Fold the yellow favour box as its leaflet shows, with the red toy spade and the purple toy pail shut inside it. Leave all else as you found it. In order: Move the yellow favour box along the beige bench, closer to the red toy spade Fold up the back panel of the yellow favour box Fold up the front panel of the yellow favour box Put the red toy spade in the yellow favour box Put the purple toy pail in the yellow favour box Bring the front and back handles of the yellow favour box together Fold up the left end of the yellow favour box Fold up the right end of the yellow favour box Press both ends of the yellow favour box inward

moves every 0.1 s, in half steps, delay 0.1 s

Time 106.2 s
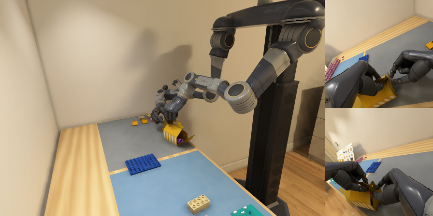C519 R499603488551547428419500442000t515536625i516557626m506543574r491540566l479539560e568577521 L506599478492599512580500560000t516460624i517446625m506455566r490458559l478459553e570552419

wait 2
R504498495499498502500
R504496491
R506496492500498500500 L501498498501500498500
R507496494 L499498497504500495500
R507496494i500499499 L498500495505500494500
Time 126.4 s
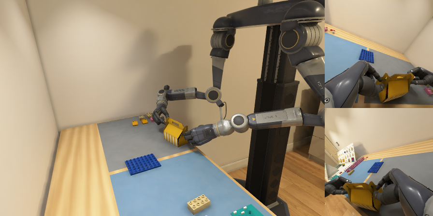C519 R502602483551547428419500442000t515537624i516557625m506543574r491540566l479539560e570578522 L524603452449546572581499558000t515464624i516443625m506456574r490460566l479461559e644568401

hold
hold
hold
hold
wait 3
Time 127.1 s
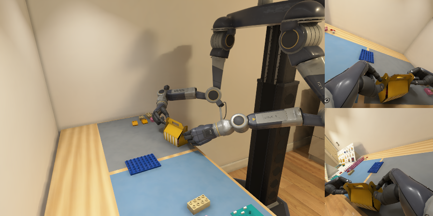C519 R502602483551547428419500442000t515537624i516557625m506543574r491540566l479539560e570578522 L524603451449546572581499558000t515464624i516443625m506456574r490460566l479461559e644568401

hold
hold
hold
hold
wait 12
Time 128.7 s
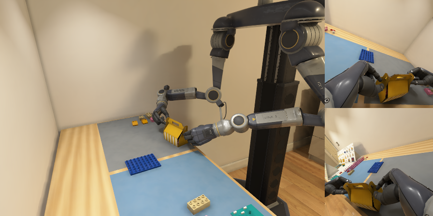C519 R502602483551547428419500442000t515537624i516557625m506543574r491540566l479539560e570578522 L524603451449546572581499558000t515464624i516443625m506456574r490460566l479461559e644568401

hold
hold
hold
hold
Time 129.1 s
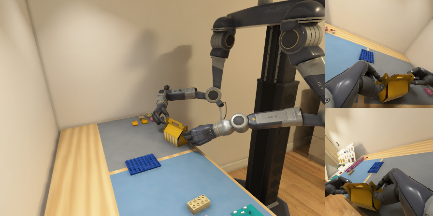C519 R502602483551547428419500442000t515537624i516557625m506543574r491540566l479539560e570578522 L524603451449546572581499558000t515464624i516443625m506456574r490460566l479461559e644568401

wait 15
L499498506
L496498509
R503500499 L497498507
hold
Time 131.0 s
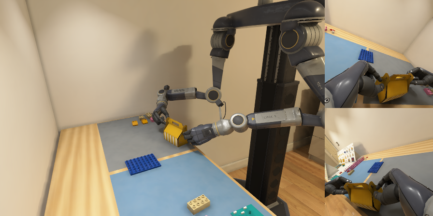C519 R502602483551547428419500442000t515537624i516557625m506543574r491540566l479539560e570578522 L524603452449546572581499558000t515464624i516443625m506456574r490460566l479461559e643568401

L499498506
hold
L498498505
Rt500499500 L498498505
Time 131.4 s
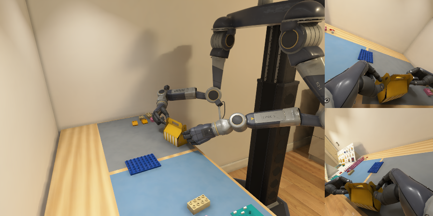C519 R502602483551547428419500442000t515537624i516557625m506543574r491540566l479539560e571578522 L524603453449547572581499558000t515464624i516443625m506456574r490460566l479461559e643568402

Rt499499500
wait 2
Li500499501
hold
Rt500498500i499503501 L500498504t500502500i499496501
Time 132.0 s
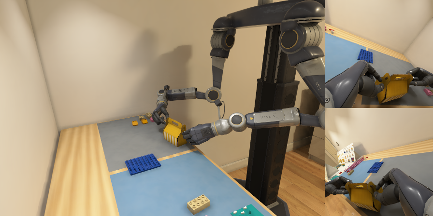C519 R501602483551547428419500442000t515536624i516556625m506543574r491540566l479539560e571578522 L523603453449547572581499558000t515464624i516443626m506456574r490460566l479461559e642569402

R504500495502500501500i499504501 L499498506498500499500
R506500492505500504500 L498498510495500498500i499496500
R509500491506500505500i499504500 L496498509493502497500i499496500
R508502493507500503500i499505500 L497500507494502495500
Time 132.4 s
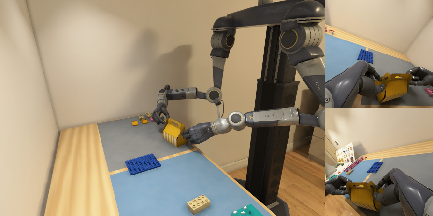C519 R502602483550550429418499442001t514535624i516558626m506543574r491540566l479539560e571578522 L523603454449549571581500559002t515465624i516441626m506456574r490460566l479461559e641569401

R503504499512498508500 L502502501488502492500e476486471
R498508505518498513500t501495501i499509501 L507506494482500487500t500504500i499492500
R497516507520500514500t501491500i499511500 L506514492480500486500t500507500i499489500
R498522505518500513500t500493500i499507500 L504522495482500487500i499493500
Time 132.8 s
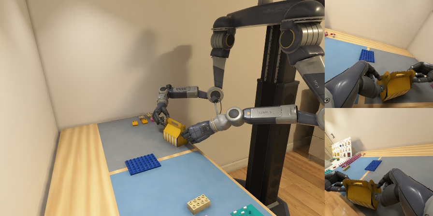C519 R501603483547558434419500442004t515534624i515562625m506543574r491540566l479539560e573578523 L523604453453558566581500558004t515466624i515439626m506456574r490460566l479461559e637566396

R502524501515500511500i500501500 L502524501484500491500i500498500
R505524498511500509500t500499500 L500522504488500492500i500502500
R506516496508502506500 L498514508492500494500
R508506493i500498500 L496506509
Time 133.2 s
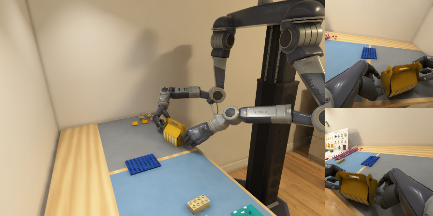C519 R501610484541570442419500442014t515527624i515568626m506543574r491540566l479539560e576578524 L524610453459570559581500558013t515472624i515433625m506456574r490460566l479461559e632566394

R509500491 L494502508
R507498490 L495500511
R509500489 L494498513
R513500486 L494498517
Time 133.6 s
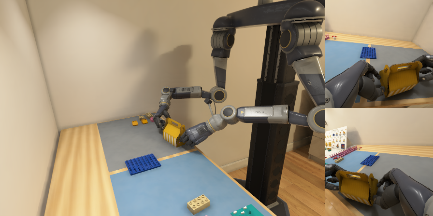C519 R502610482540571442418500443013t514527624i515567626m506543574r491540566l479539560e578579525 L522611453459571557581500558012t514472624i515433625m506457574r490460566l479461559e630567396

R515500482 L494498522t502501500
R516502483498496499500t502500500 L494498523t503501500
Ri501499499
R513502486 Lt504501501
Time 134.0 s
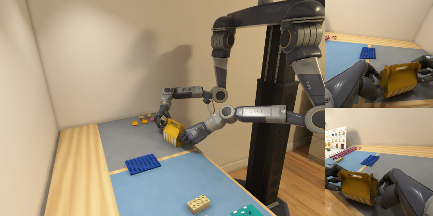C519 R502610482539571442417499444013t514528624i515567626m506543574r491540566l479539560e580579526 L521611454459571556580500559013t513473624i515434625m506457574r490460566l479461559e629568397

Rt503500501
Lt505501501
Rt502505499i501494499m500500499r499500499l500500499
Rt503511497i502489498m500500497r500500497l500500497 Lt506501501
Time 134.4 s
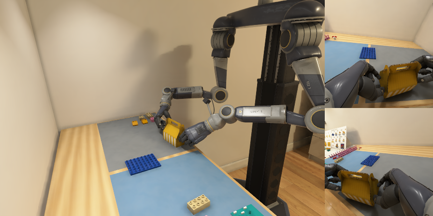C519 R502610481539572442417500444013t513528624i515567625m506543574r491540566l479539560e580579526 L521611454459571556581500559012t513473624i515434625m506457574r490460566l479461559e629568397

Rt503513496i502487497l501500497
R510500493t503509498m500500497r500500497 L501498512
R493494519t501502500i501492498m500500497r500500497l501501497 L520490485t507500500i501498501
R477480546500496500500t500498501i501496499l500500498 L536478459t508504500i501492501
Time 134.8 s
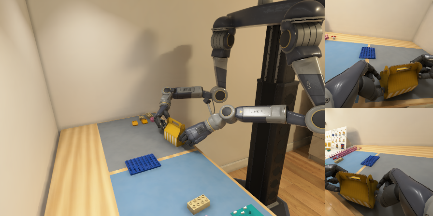C519 R502610482540571442418499443000t516539621i516559623m506543571r490540563l479539557e579579526 L522610454459571558581500558014t514474625i515435625m506457574r490460566l479461559e629568397

R477456555505498504500t499492502i499506502m500499500r499500500l501500500e461494475 L543458458495500496500t500512499i500486500e522454442
R491436549510498507500t500483503i499516503m500500502r500500502l500500502 L545436474490500493500t496512500e502452442
R500428544514500508500t500478502i499521502m500499504l500500502 L542428484486500492500
R501428542512500508500m500500502r500500502l500500502 L541430488487500490500t497503500
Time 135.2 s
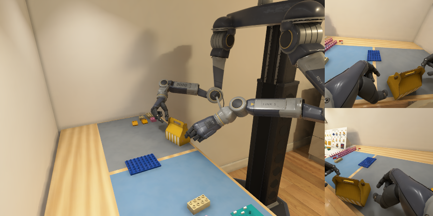C519 R498602491538574445419499442006t515532623i516563624m507543570r490540562l479539556e573578522 L530602447461574555581500558029t518483625i516423626m506456574r490460566l479461559e634559386

R500436538510498507500m500500502r500500502l500500502 L536436488489502491500
R498446532510500507500i500503500m500501502r500500502 L531446490490502493500
R501462522507500503500r500500502l500500502 L522462495i500501500
R500476513504500502500 L512476497496500498500
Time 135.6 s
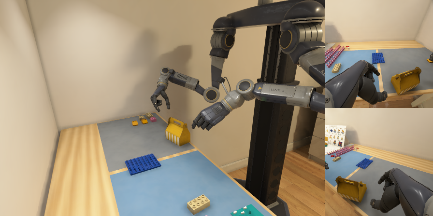C519 R498587500533581452418499442031t515515624i515579625m506543573r490540565l479539558e568577521 L538587444466581548581500558033t515486625i515420625m506456574r490460566l479461559e633552379

R501490507 L507488499
L504496502
hold
hold
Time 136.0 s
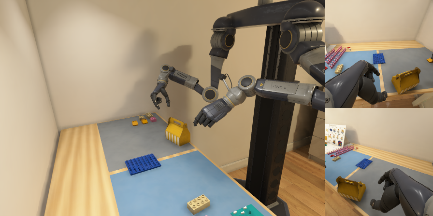C519 R498585502533582453418500443032t515514624i515579625m506543574r490540566l479539560e566577521 L539585443466581547581500558032t515486625i515421625m506456574r490460566l479461559e633550378

hold
hold
hold
hold
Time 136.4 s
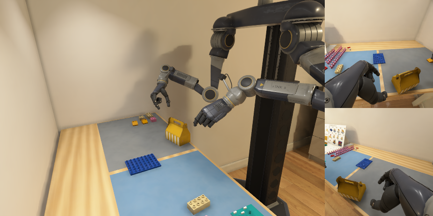C519 R498585502533582453418500442032t515514624i515579625m506543574r490540566l479539560e566577521 L539585443466581547581500558032t515486625i515421625m506456574r490460566l479461559e633550378

hold
hold
hold
hold
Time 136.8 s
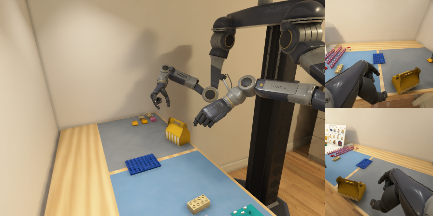C519 R498585502533582453418500442032t515514624i515579625m506543574r490540566l479539560e566577521 L539585443466581547581500558032t515486625i515421625m506456574r490460566l479461559e633550378

done
